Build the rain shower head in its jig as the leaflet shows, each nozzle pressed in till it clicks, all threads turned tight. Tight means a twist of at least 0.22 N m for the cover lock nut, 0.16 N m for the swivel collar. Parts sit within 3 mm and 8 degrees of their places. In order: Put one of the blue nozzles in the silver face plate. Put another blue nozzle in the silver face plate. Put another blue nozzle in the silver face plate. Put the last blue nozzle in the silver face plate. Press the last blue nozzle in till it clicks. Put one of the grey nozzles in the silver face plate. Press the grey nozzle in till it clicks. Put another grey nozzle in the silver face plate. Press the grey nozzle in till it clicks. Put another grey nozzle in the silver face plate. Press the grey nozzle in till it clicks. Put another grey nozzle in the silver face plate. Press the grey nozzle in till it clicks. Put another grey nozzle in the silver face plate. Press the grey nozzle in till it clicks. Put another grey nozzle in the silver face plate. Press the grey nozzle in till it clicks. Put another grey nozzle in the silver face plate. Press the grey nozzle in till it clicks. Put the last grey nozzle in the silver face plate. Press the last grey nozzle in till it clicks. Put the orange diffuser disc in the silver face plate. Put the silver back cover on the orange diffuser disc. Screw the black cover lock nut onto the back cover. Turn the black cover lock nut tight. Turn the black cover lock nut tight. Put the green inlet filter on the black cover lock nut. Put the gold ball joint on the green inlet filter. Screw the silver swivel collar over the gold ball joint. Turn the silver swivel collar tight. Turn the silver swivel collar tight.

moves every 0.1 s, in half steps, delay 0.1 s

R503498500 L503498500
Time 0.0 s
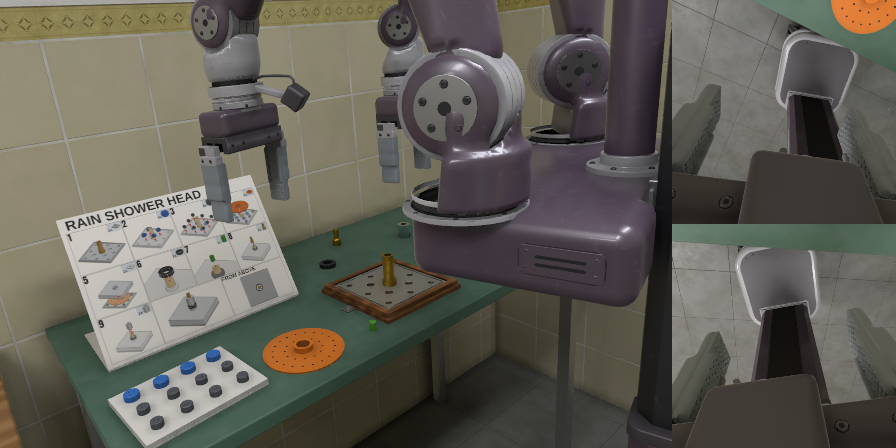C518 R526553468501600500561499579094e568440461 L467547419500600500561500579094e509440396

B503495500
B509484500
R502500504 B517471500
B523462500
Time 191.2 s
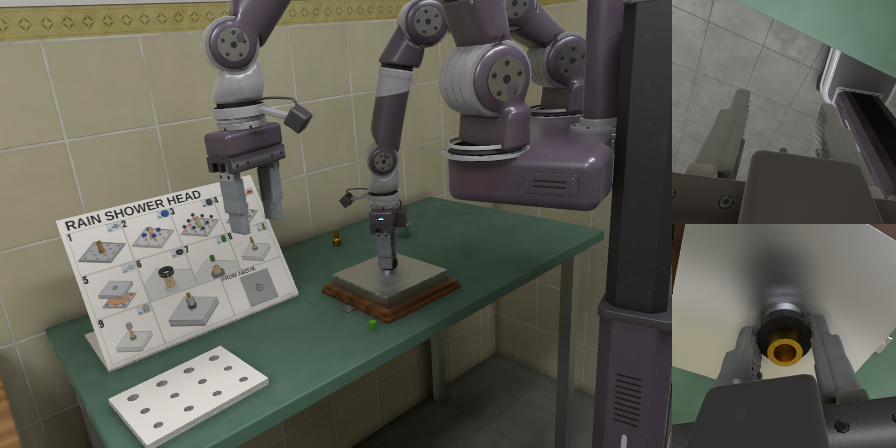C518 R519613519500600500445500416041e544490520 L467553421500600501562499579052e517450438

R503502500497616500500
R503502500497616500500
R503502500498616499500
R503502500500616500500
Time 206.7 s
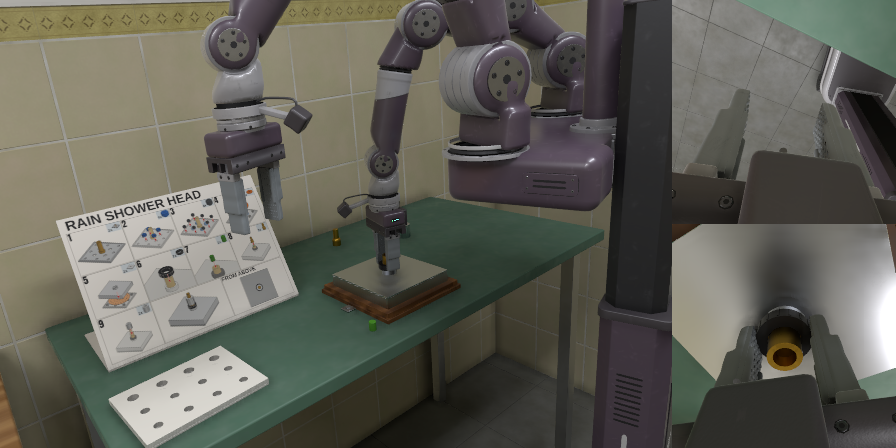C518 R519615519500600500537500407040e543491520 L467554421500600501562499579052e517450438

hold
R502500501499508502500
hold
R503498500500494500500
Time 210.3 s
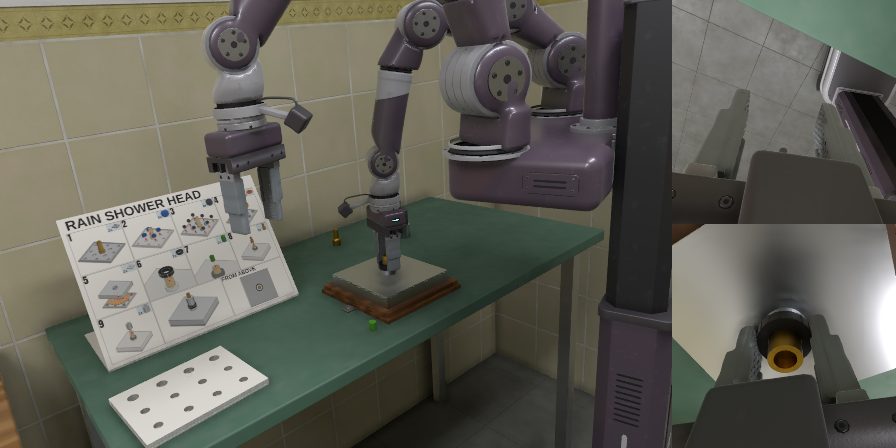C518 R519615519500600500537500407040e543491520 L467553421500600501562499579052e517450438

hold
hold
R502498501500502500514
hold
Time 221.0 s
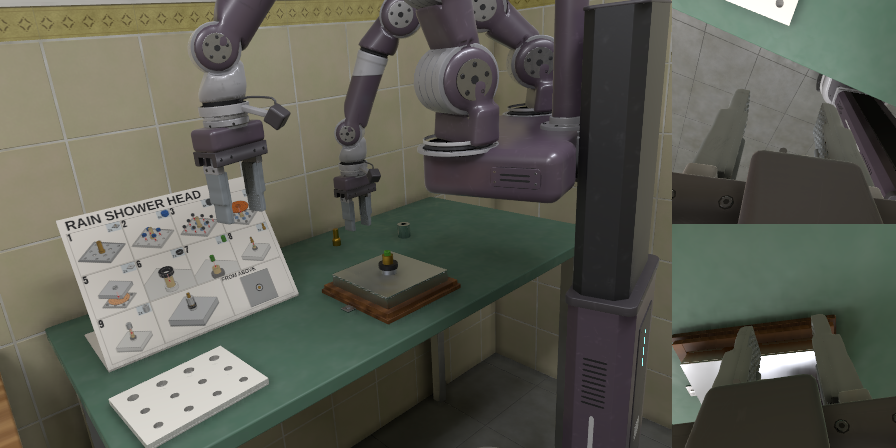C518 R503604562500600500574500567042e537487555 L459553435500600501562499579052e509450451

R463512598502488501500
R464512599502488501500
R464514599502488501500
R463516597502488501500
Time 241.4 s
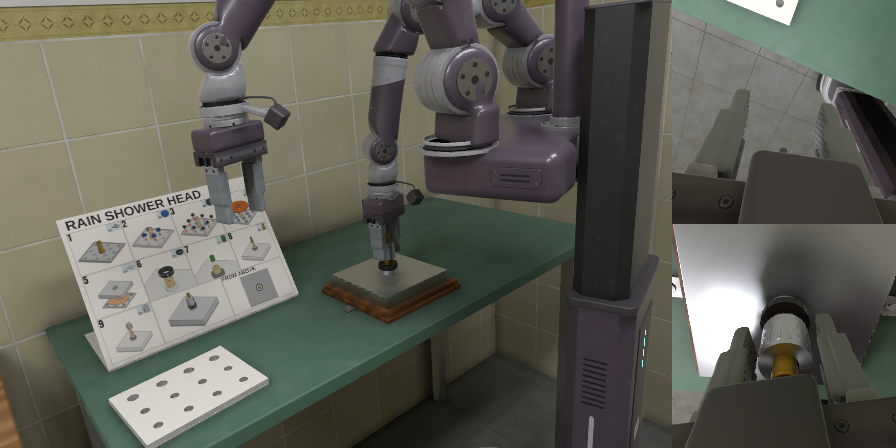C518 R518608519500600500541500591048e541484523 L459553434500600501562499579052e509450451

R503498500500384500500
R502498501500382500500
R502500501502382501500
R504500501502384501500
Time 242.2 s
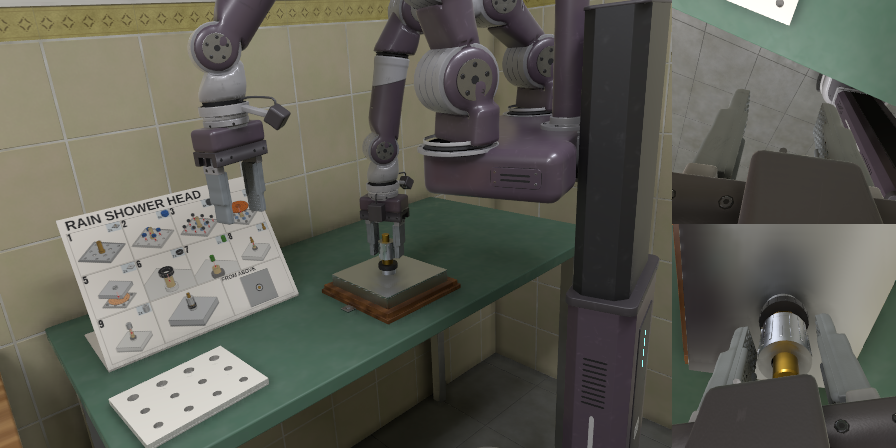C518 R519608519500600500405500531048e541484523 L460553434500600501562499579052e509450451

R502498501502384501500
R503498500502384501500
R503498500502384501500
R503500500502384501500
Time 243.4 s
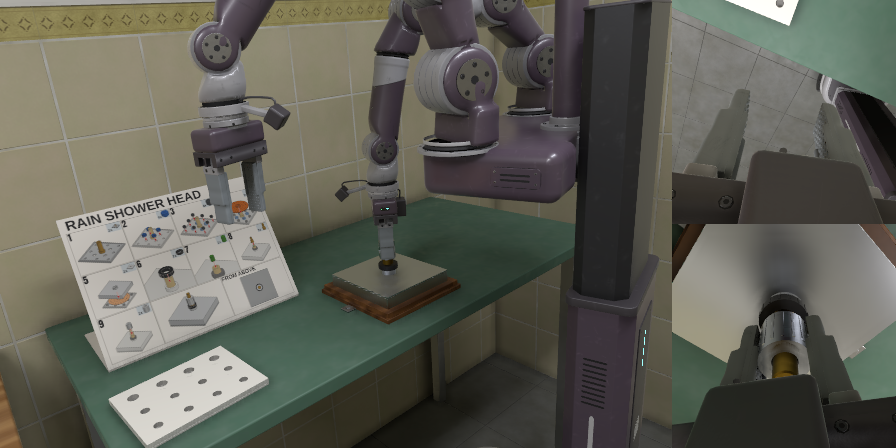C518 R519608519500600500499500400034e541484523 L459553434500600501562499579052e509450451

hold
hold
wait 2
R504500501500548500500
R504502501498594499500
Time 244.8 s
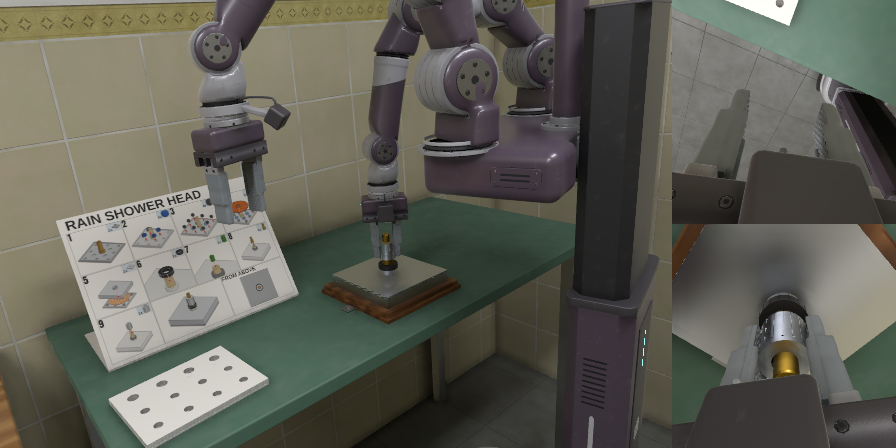C518 R519608519500600500402500520034e541484523 L460554434500600501562499579052e509450451

R501502498499618502500
R501502498497618500500
R501502498497616500500
R500502500497616500500
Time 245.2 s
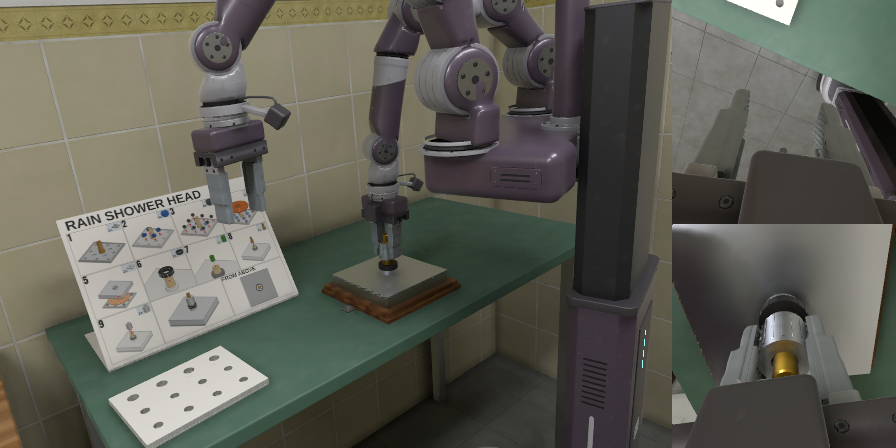C518 R519608519500600500459500591034e541484523 L460553434500600501562499579052e509450451

R500502500497618500500
R500502500497618500500
R500502500497616500500
R500502500497616500500
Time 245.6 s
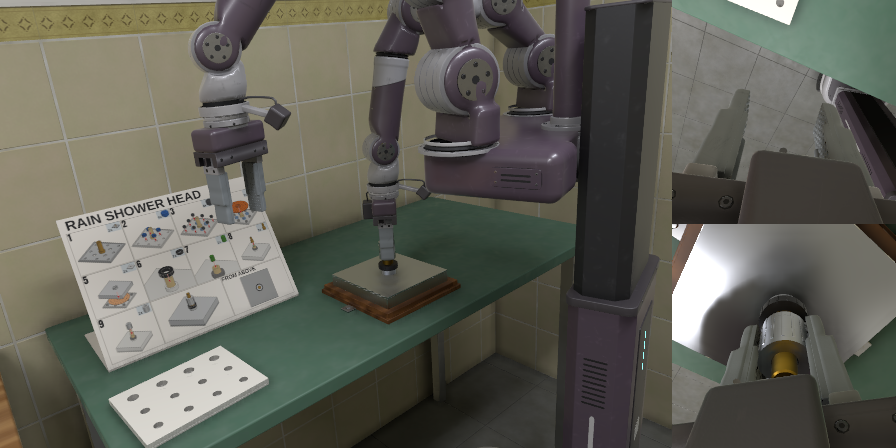C518 R519608519500600501530499595034e541484523 L460553434500600501562499579052e509450451

R500502500497616500500
R502502501497618500500
R502502501499618502500
R500502503499618502500
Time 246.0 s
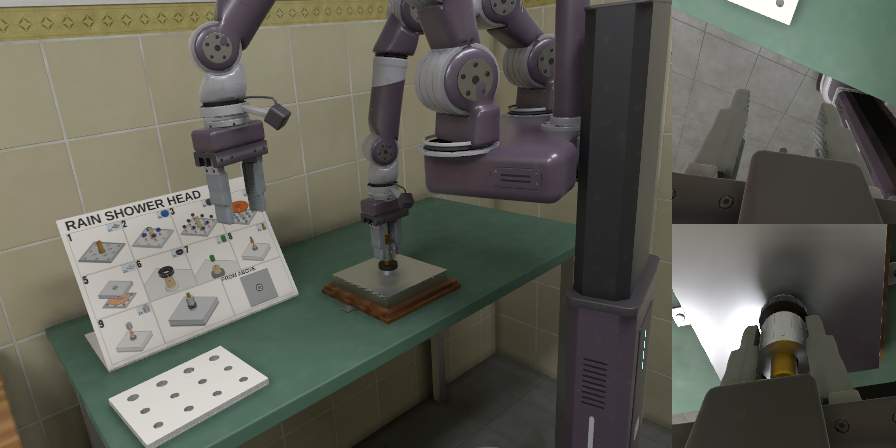C518 R519608519500600501591499542034e540484523 L460554434500600501562499579052e509450451

R502502501499616502500
R502502501499616502500
R502502501499616502500
R503502503499618502500
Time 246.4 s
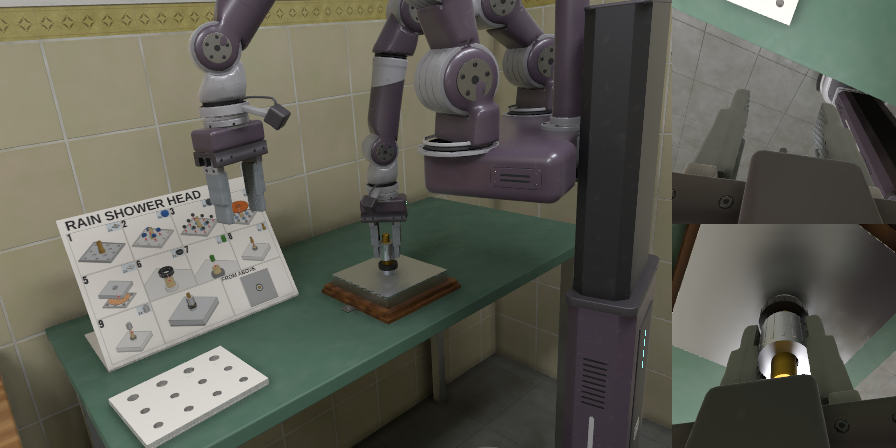C518 R519608519501600501592500461034e540485523 L460553434500600501562499579052e509450451

R503502503499616502500
R503500503499610502514
R503500503499570502500
R502500501499528502500
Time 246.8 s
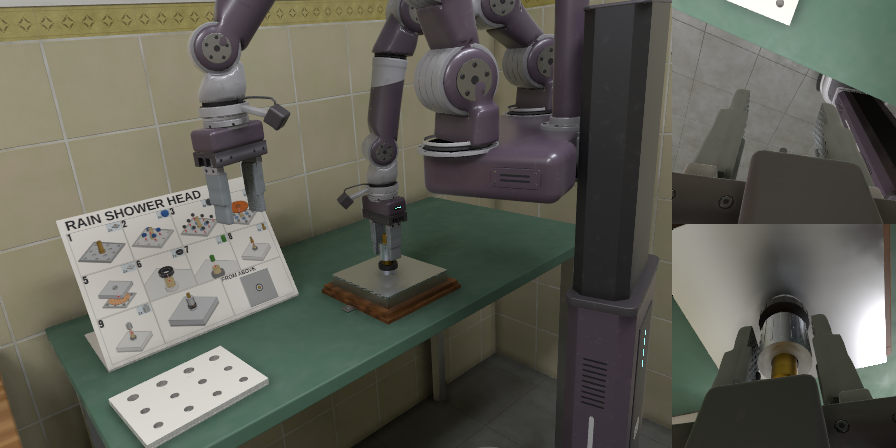C518 R519609519500600500544500410048e540485523 L459554434500600501562499579052e509450451

hold
R501498498500492500500
R503498500502454501500
R503498500502410501500
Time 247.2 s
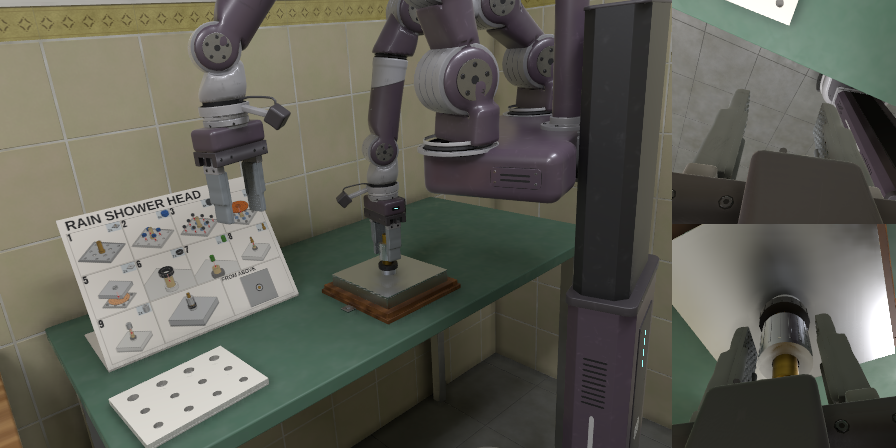C518 R519609519500600500561500421048e540485523 L459554434500600501562499579052e509450451

R503498500500388500500
R502498501500384500500
R502498501500384500500
R502498501502384501500
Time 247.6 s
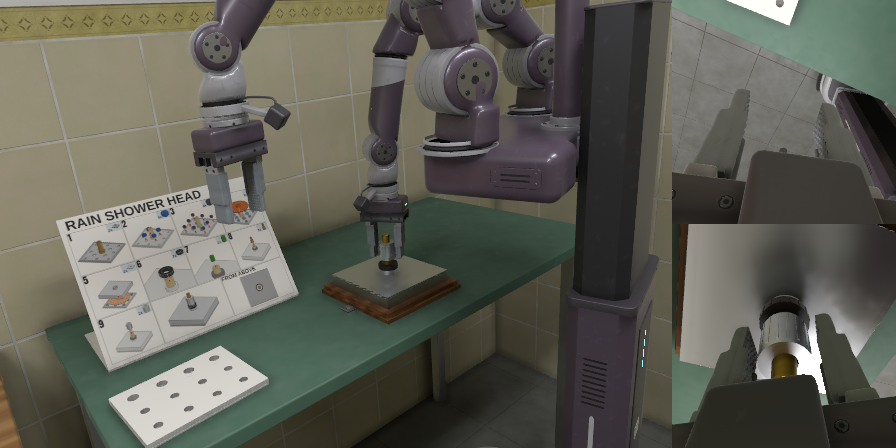C518 R519609519500600500598500481048e540485523 L460553434500600501562499579052e509450451

R503498500502384501500
R503498500500384500500
R503498500500384500500
R502498501500384500500
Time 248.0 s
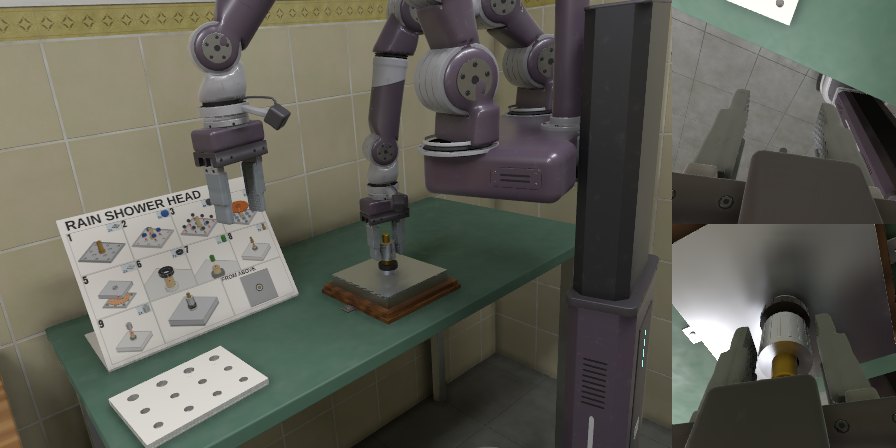C518 R519608519500600500580500559048e540484523 L460553434500600501562499579052e509450451

R503498503502384501500
R503500500502384501500
R503500500500384500500
R503498500500384500500
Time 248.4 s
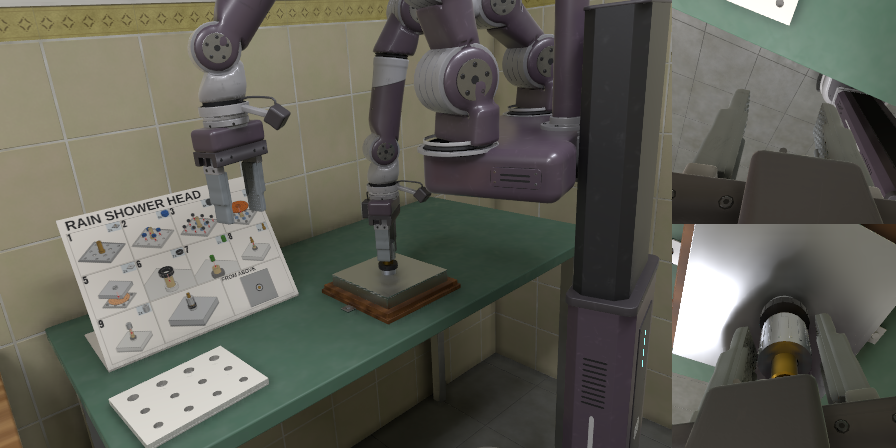C518 R519608519500600500500500600048e540485523 L460553434500600501562499579052e509450451

R502498501502384501500
R502498501502384501500
R502498501502384501500
R503498500502384501500
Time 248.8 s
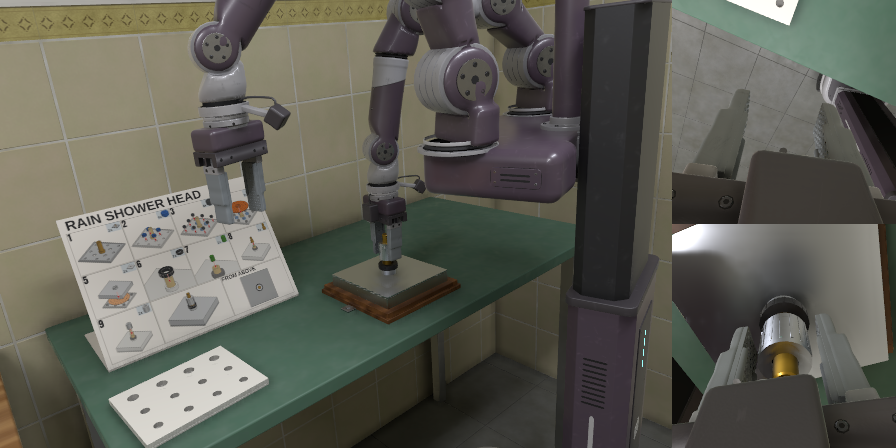C518 R519608519500600500426500567048e541484523 L460553434500600501562499579052e509450451

R503500500502382501500
R503500500502384501500
R502498501502384501500
R502498501502384501500
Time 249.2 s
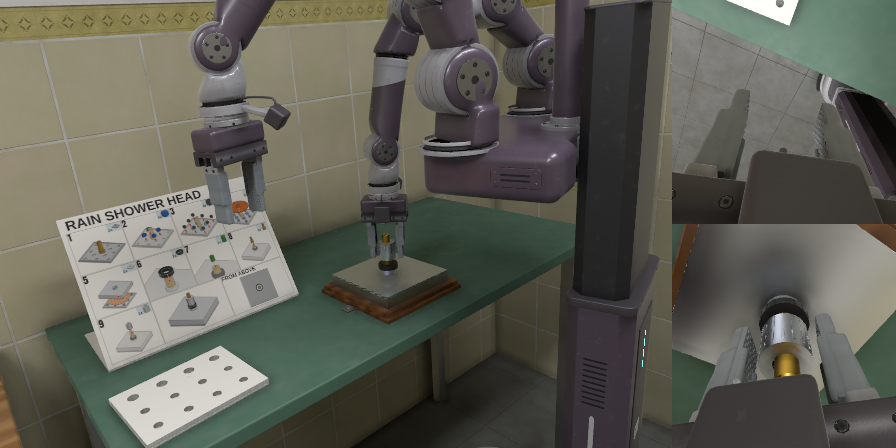C518 R519608519499600500400499500048e541485523 L460553434500600501562499579052e509450451

R502498501501384498500
R504500501501384498500
R503498500502384501500
R503498500500384503500
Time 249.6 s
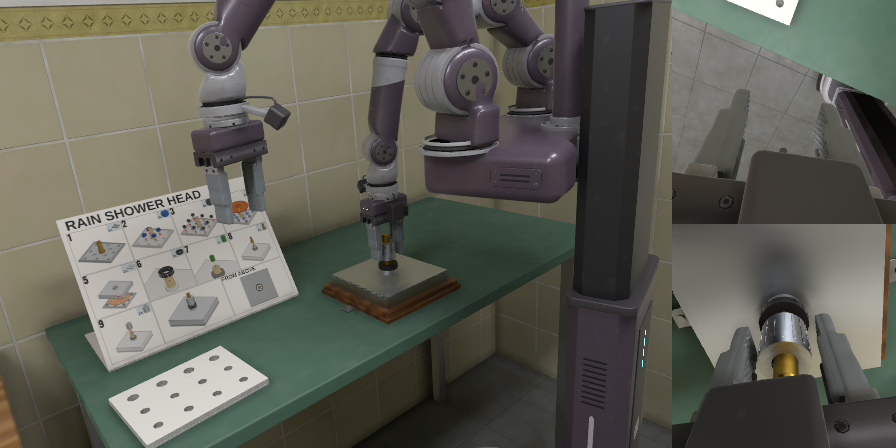C518 R519608519500600500433500426048e541485523 L459554434500600501562499579052e509450451

R502498501500384500500
R502500501500392500460
R502498501500430500460
R503498500500472500460
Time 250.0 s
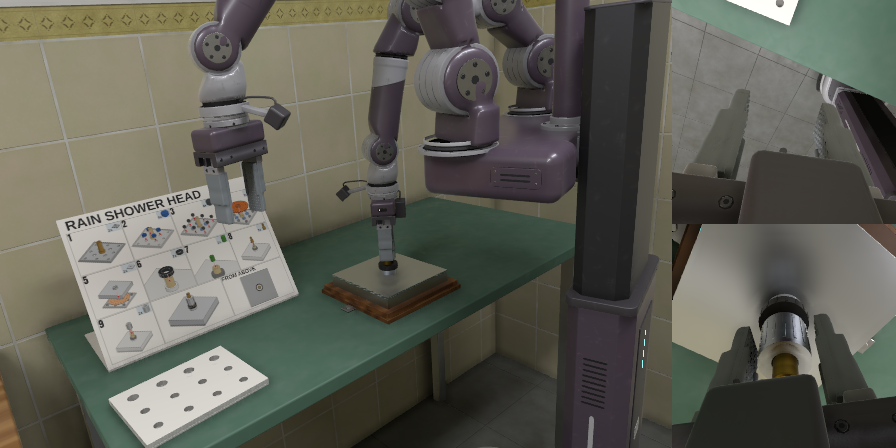C518 R519609519500600500497500400034e541485523 L460553434500600501562499579052e509450451

R503498500500496500490
R503498500499500502490
R503498500500502500490
hold
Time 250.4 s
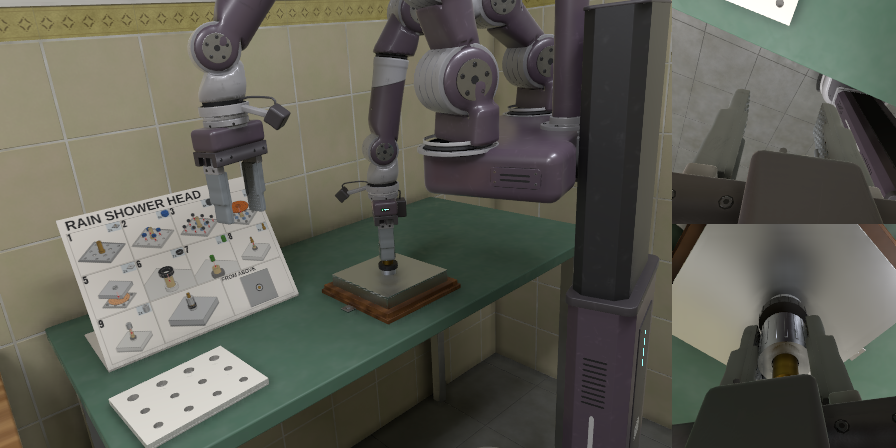C518 R519609519500600500499500400034e541485523 L459553434500600501562499579052e509450451

hold
R503498500500500500500
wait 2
R503500500500546500500
R503500500500592500500
R503500500500614500500
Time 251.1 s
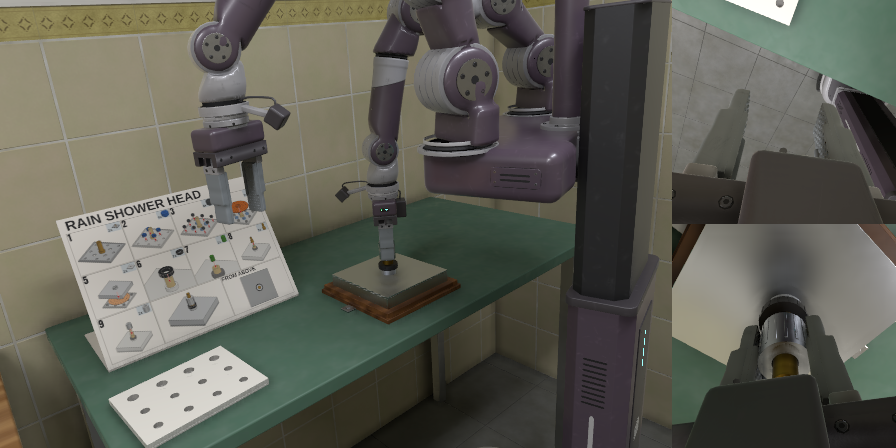C518 R519609519500600500468500405034e541485523 L460553434500600501562499579052e509450451

R503500500500616500500
R503500500499618502500
R503500500497616500500
R503500500497616500500
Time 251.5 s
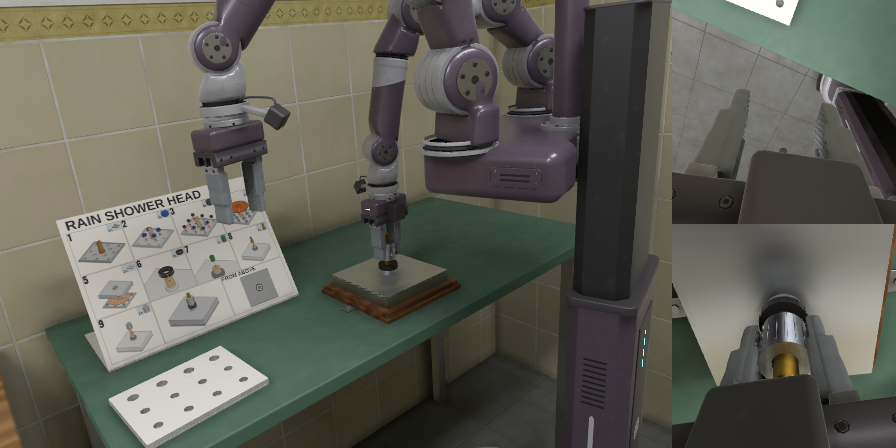C518 R519609519500600500413500451034e541485523 L459554434500600501562499579052e509450451

R503500500497616500500
R503500500499618502500
R503500500499618502500
R503500500497616500500
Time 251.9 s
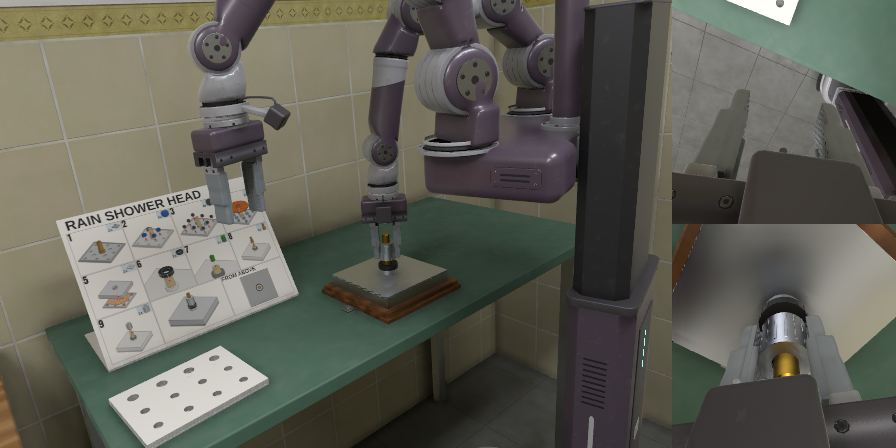C518 R519609519500600500405500532034e540485523 L459554434500600501562499579052e509450451

R503500500497616500500
R503500500499616502500
R503500500500616500500
R503500500497616500500
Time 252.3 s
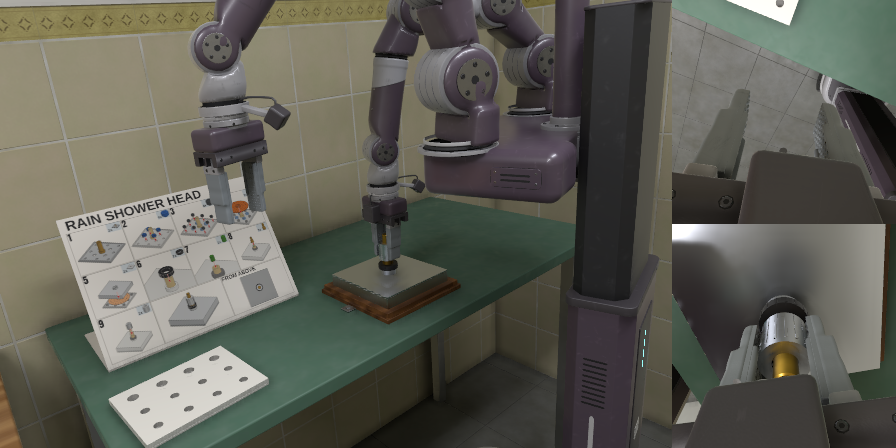C518 R519609519500600500459500591034e540485523 L460553434500600501562499579052e509450451

R503500500497616500500
R503500500497616500500
R503500500497616500500
R503500500497616500500
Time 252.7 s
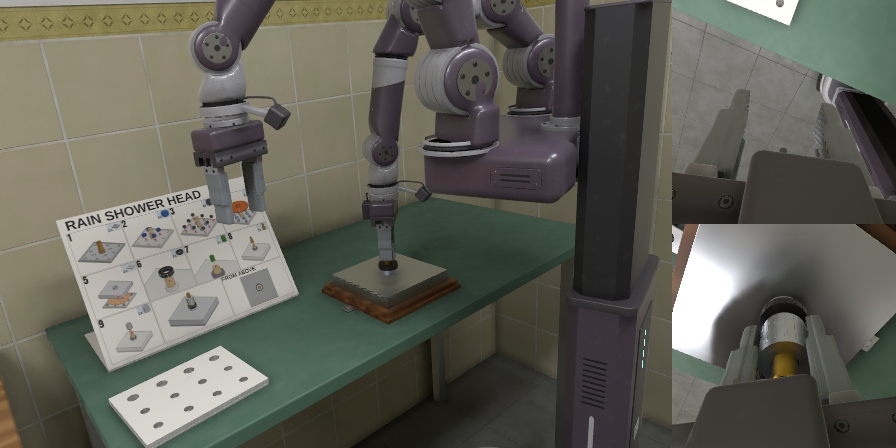C518 R519609519500600501540499592034e540485523 L460554434500600501562499579052e509450451

R503500500497618500500
R503500500497618500500
R503500500497616500500
R503500500499614502500e506504502 Le498500499
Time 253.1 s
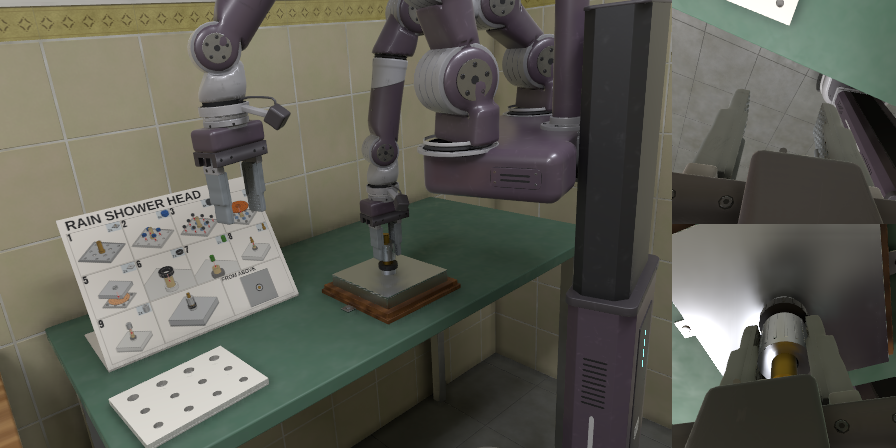C518 R519609519501600501595499532034e540485523 L459554434500600501562499579052e509450451

R502500501499616502500
R502500501499616502500
R503500500499616502500
R503500500499616502500
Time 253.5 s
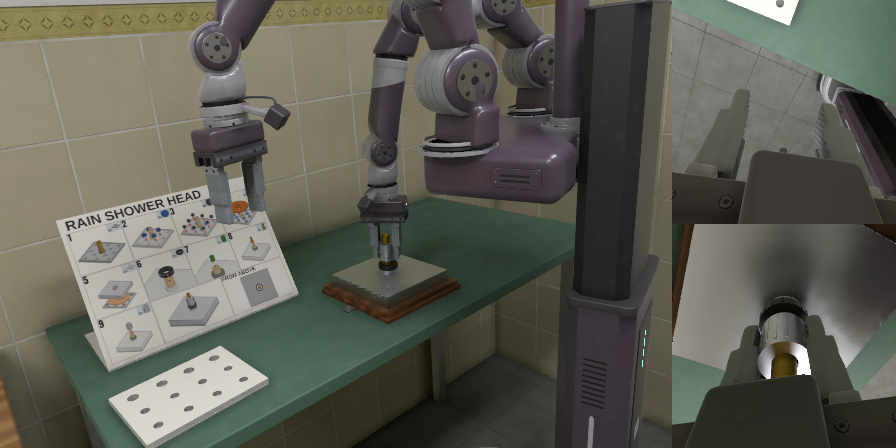C518 R519609519501600500587500451034e541485523 L460553434500600501562499579052e509450451

R503500500499608502514
R503500500499570502500
R502500501499528502500
R502498501
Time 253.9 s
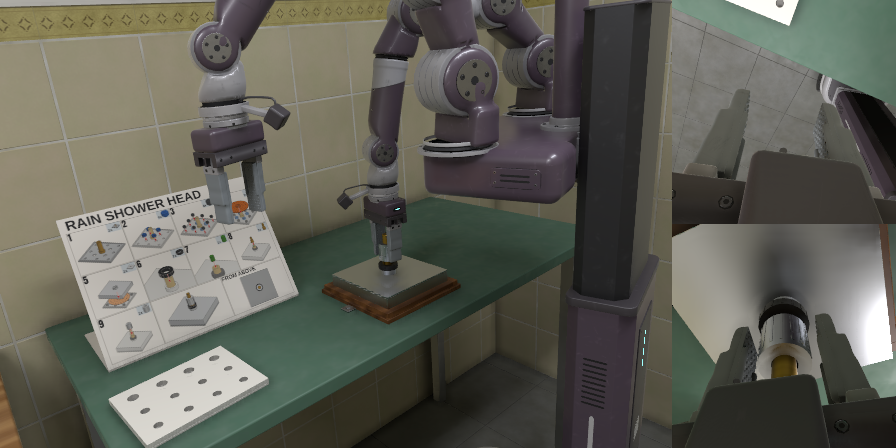C518 R519609519500600500543500410048e541485523 L460553434500600501562499579052e509450451

R502498501502492501500
R501496498502454501500
R501496498500412500500
R502496501500388500500
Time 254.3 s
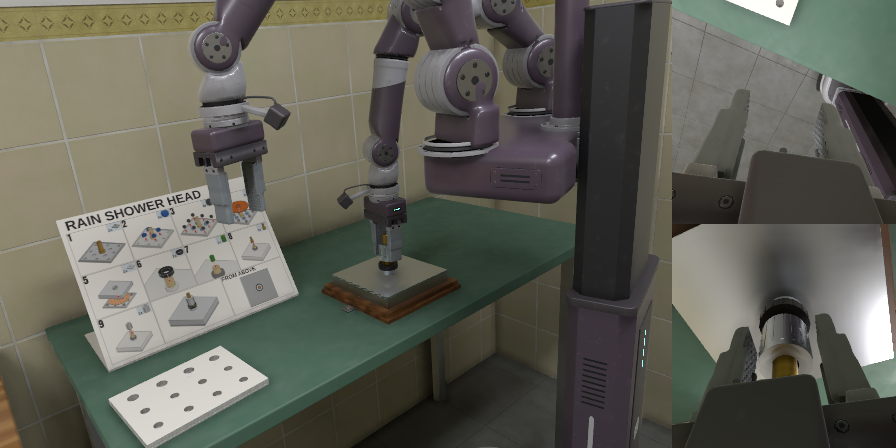C518 R519609519500600500560500420048e541485523 L459553434500600501562499579052e509450451

R502498501500382500500
R502498501502384501500
R503500500502384501500
R503500500500384500500
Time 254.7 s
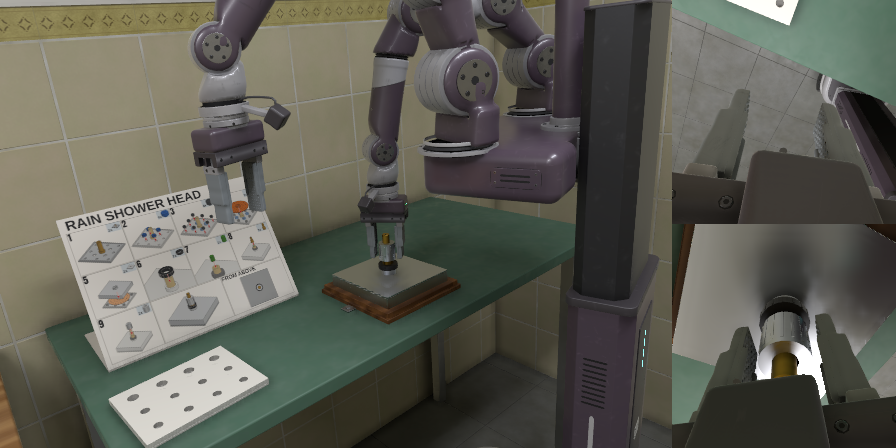C518 R519609519500600500600500501048e541485523 L460553434500600501562499579052e509450451

R503498500500384500500
R502498501500386500500
R502498501502384501500
R504500501502382501500
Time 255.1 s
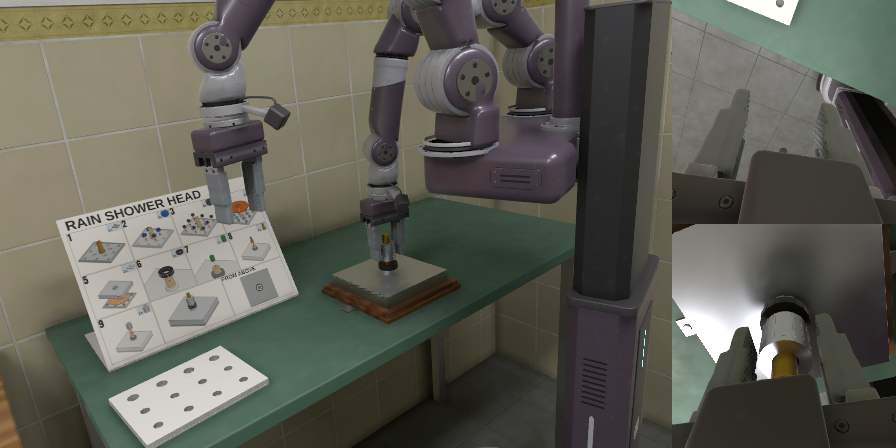C518 R519609519500600500574500567048e541485523 L460553434500600501562499579052e509450451

R503498500500384500500
R503498500500384500500
R502498501502384501500
R502500501502384501500
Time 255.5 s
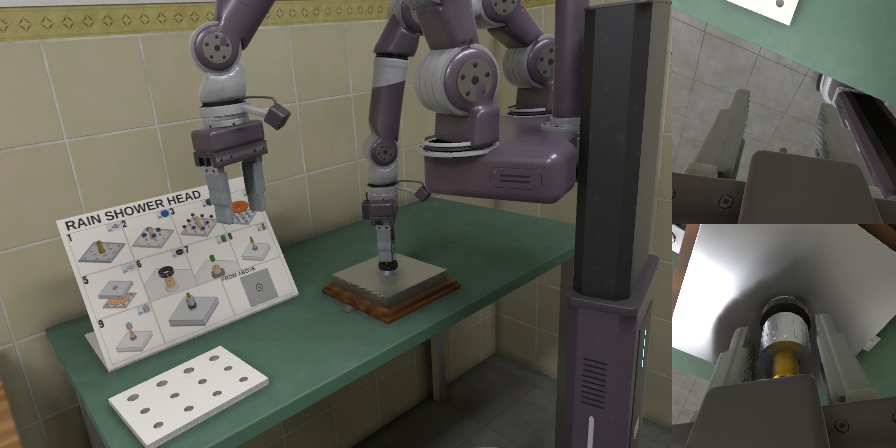C518 R519609519500600500500500600048e541485523 L460553434500600501562499579052e509450451

R502500501502384501500
R503498500502384501500
R503498500502384501500
R503498500503384500500
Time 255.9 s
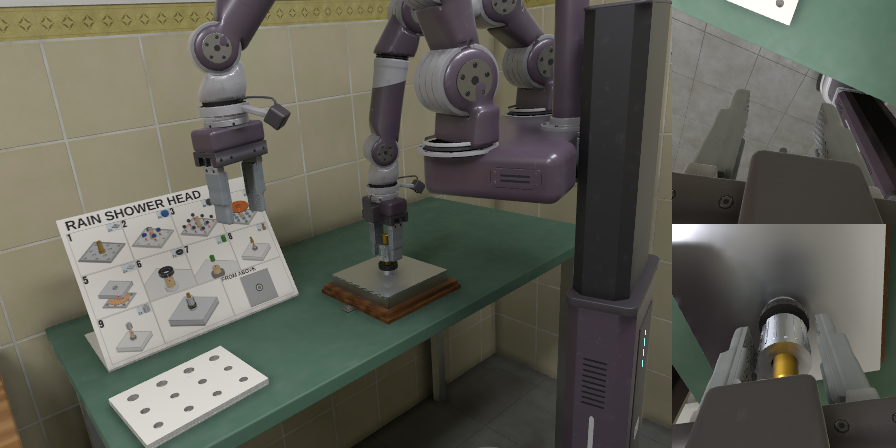C518 R519609519499600500426500567048e541485523 L460553434500600501562499579052e509450451

R503498503503384500500
R502498501500384500500
R502500501500384500500
R503500500502384501500
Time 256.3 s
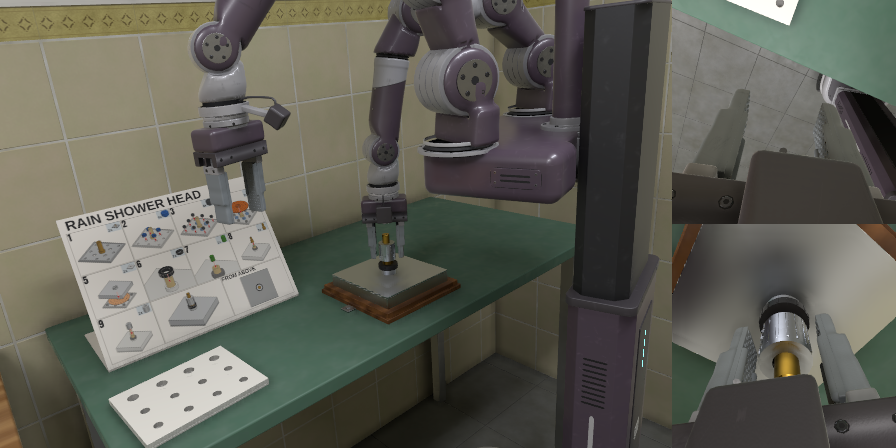C518 R519609519500600500400500490048e541485523 L460553434500600501562499579052e509450451

R504498501502384501500
R503498500502384501500
R502498501500384500500
R502498501500384500500
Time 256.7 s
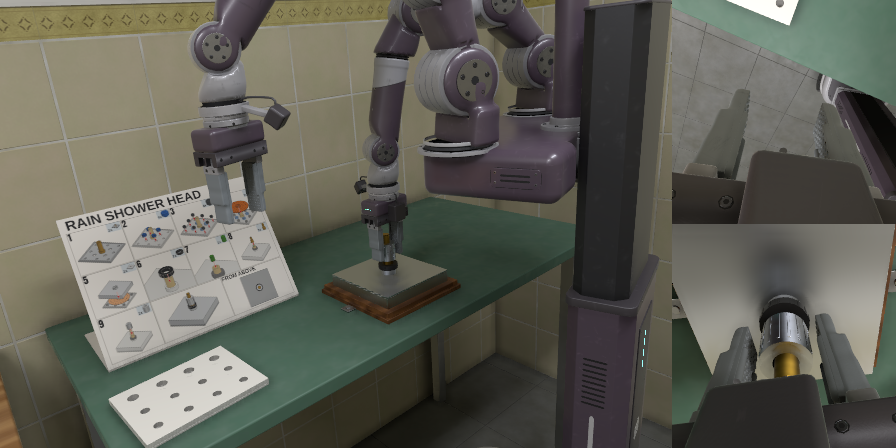C518 R519609519500600500449500414048e541485523 L460553434500600501562499579052e509450451

R502498501500390500460
R503500500502430501460
R503500500500472500463
hold
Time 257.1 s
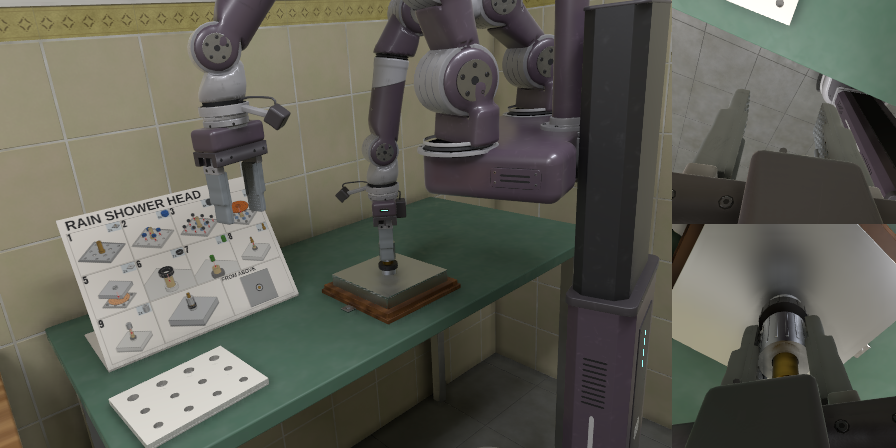C518 R519609519500600500498500400033e541485523 L459553434500600501562499579052e509450451

hold
hold
hold
hold
R503502500499548502500
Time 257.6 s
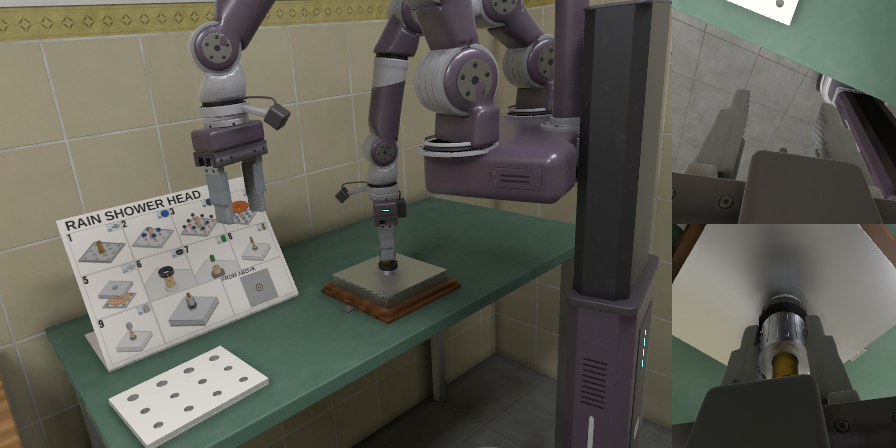C518 R519609519500600500497500400033e541485523 L460553434500600501562499579052e509450451

R503502500499594502500
R503504500499616502500
R503504500499616502500
R503504500497618500500
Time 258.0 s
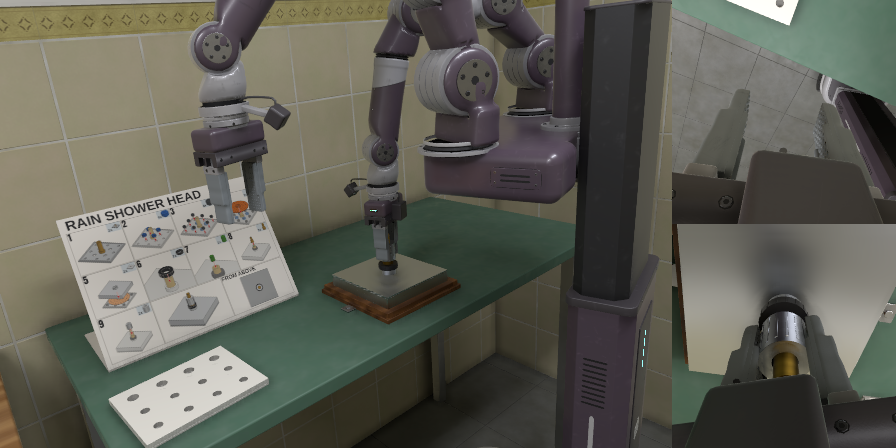C518 R519609519500600500433500426033e541485523 L460553434500600501562499579052e509450451

R503504500497618500500
R503504500497618500500
R503504500497618500500
R503504500497618500500
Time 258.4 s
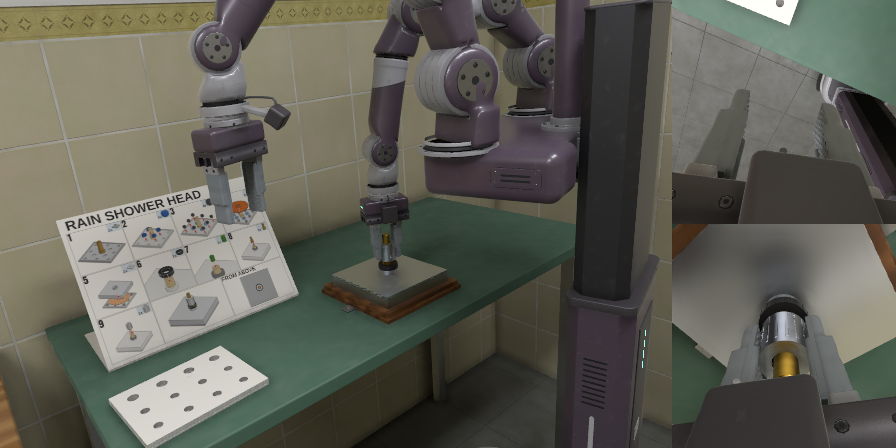C518 R519609519500600501400500500033e541485523 L460554434500600501562499579052e509450451

R503504500499618502500
R503504500499616502500
R503504500499618502500
R501504498499618502500
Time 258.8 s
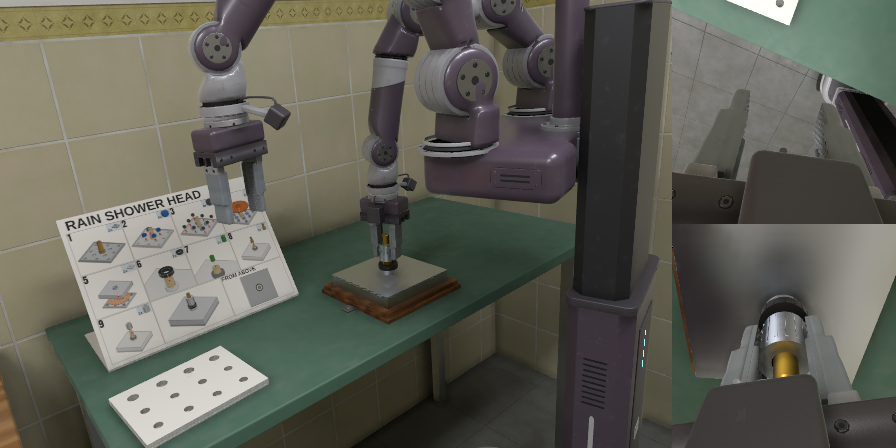C518 R519609519501600501433500574033e540485523 L460553434500600501562499579052e509450451

R501504498497618503500
R501502498497618503500
R503502500499618502500
R503502500499618502500
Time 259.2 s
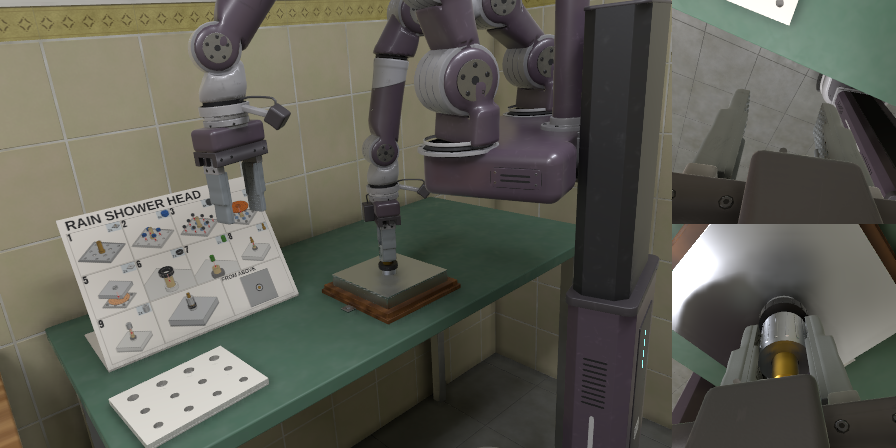C518 R519609519500600501509499600033e541485523 L460554434500600501562499579052e509450451

R502502501499618502500
R502502501499618502500
R502502501499618502500
R502502501499618502500
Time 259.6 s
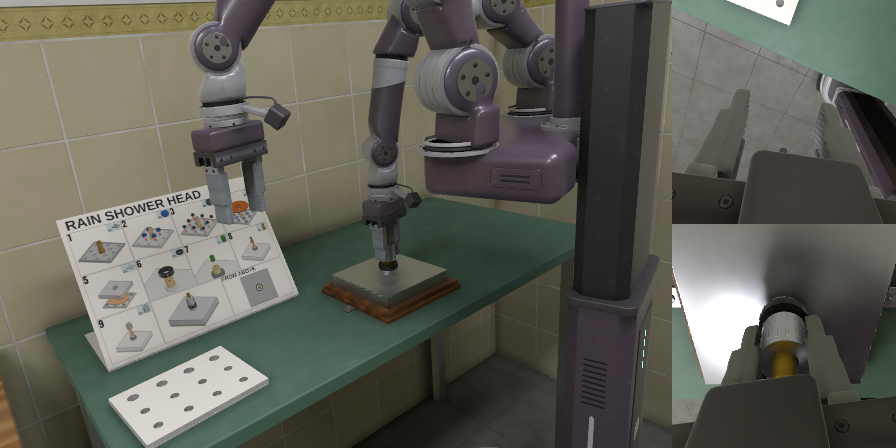C518 R519609519501600501580499560033e540485523 L460553434500600501562499579052e509450451

R502502501499618502500
R502502501499618502500
R502502501499618502500
R502502501499618502500
